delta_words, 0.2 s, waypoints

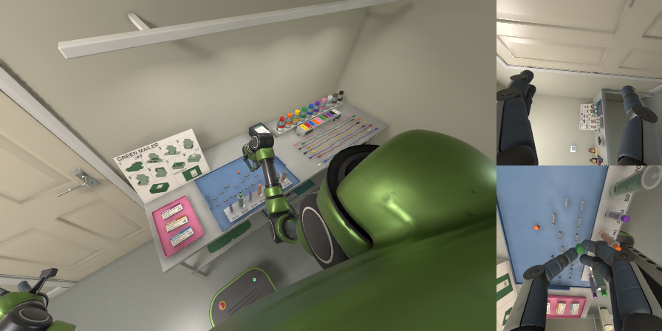R 19 714 549, 5 100 -4, 75 -7 -66, 3, tips 0 -10 144, 12 12 147, -12 7 144. L -642 511 24, -92 0 39, 0 100 0, 126, tips 0 75 145, 12 -74 147, -12 -74 147. Base. Head -33 52. Camera 899, 0 78 62, 100 0 0

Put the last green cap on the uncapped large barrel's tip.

R right 68 down 1 near 7 tipnear 1 close 3t500504498i500491496m500500500 L right 0 tipaway 0 B500500500
